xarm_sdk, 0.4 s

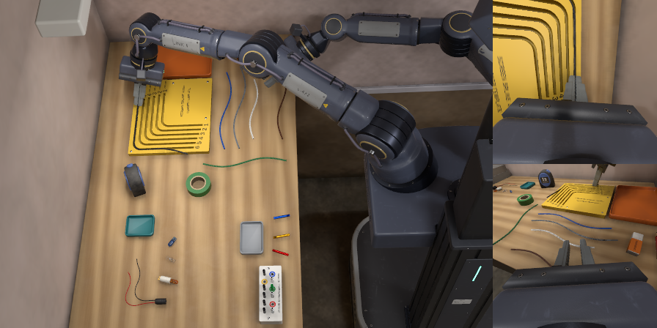R 317 483 893, -37 82 -44, 91 41 0, 20. L 273 832 879, -29 26 -92, 9 97 24, 1. Camera -838 413 2368, 52 7 -85, 1 -100 -8
right.set_servo_cartesian([316.9, 483.2, 892.7, 179.9, -64.1, 114.2])
right.set_gripper_position(152)
left.set_servo_cartesian([272.9, 832.0, 879.4, 165.3, -17.7, 179.0])
left.set_gripper_position(6)

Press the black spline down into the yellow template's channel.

right.set_servo_cartesian([316.8, 483.4, 892.7, 179.9, -64.0, 114.2])
left.set_servo_cartesian([270.2, 833.5, 877.2, 168.3, -5.4, 187.7])
left.set_gripper_position(0)
